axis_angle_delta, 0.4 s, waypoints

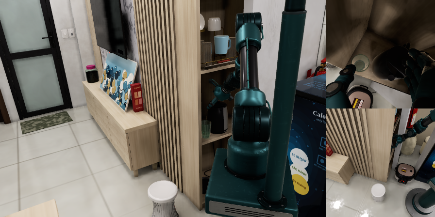R 233 -640 809, 50 -51 -70, -38 -86 35, 105, tips 0 -62 145, 35 62 147, 12 61 147, -12 61 147, -35 62 147. Camera 30 907 1435, 30 -87 -39, -95 -30 -7

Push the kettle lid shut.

position: -3.4 6.2 1.4; rotation: 0.79 -0.60 0.12 5.7; gripper: 10.9; thumb: 0.0 -0.3 0.0; index: 0.0 0.1 0.0; middle: 0.0 0.1 0.0; ring: 0.0 0.1 0.0; little: 0.0 0.1 0.0
